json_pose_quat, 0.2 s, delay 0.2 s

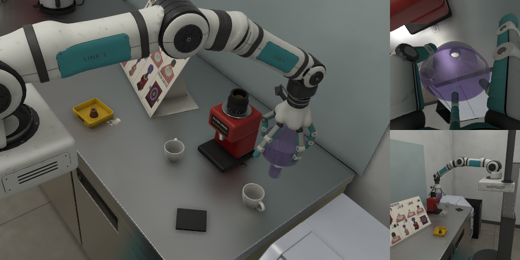R 767 -155 164, 0 0 -100, 28 -96 0, 111, tips 0 -65 146, 105 -34 136, 37 52 147, -37 50 147, -106 -35 135. Base. Camera -45 -662 975, 50 56 -66, 79 -60 9
{"arm": {"position": [0.767, -0.155, 0.164], "rotation": [0.000, 0.990, 0.140, 0.001], "gripper": 0.111, "thumb": [0.000, -0.065, 0.146], "index": [0.105, -0.034, 0.136], "middle": [0.037, 0.052, 0.147], "ring": [-0.037, 0.050, 0.147], "little": [-0.106, -0.035, 0.135]}, "base": [0.000, 0.000, 0.000]}

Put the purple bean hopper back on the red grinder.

{"arm": {"position": [0.765, -0.144, 0.263], "gripper": 0.096, "thumb": [0.000, -0.026, 0.138], "index": [0.100, -0.033, 0.140], "middle": [0.016, 0.021, 0.140], "ring": [-0.015, 0.020, 0.139], "little": [-0.097, -0.031, 0.142]}}
